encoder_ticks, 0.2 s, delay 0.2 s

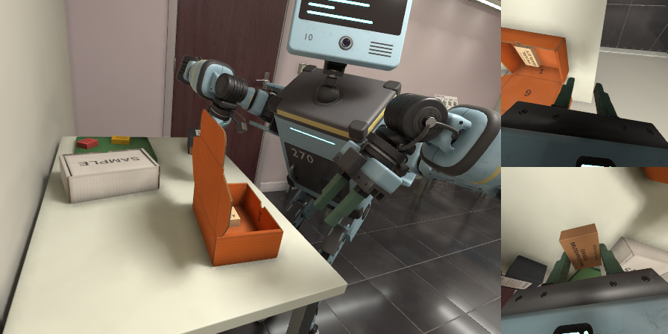R joints 145 40 -95 120 -82 104 -36, 449 -206 938, 12 -28 -95, 91 41 0, 53. L joints 142 61 -87 105 102 -79 15, 554 269 1006, 35 -30 -89, 55 83 -7, 38. Torso joints 301. Base. Camera 1001 445 1253, -71 -59 -38, -68 72 16
3698,2504,962,3415,1112,3231,1635,53,3669,2737,1062,3246,3204,1151,2215,38,301,0,0,2048

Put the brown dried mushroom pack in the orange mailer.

3684,2342,972,3306,1094,3198,1553,50,3668,2737,1061,3247,3203,1152,2215,38,302,0,0,2048
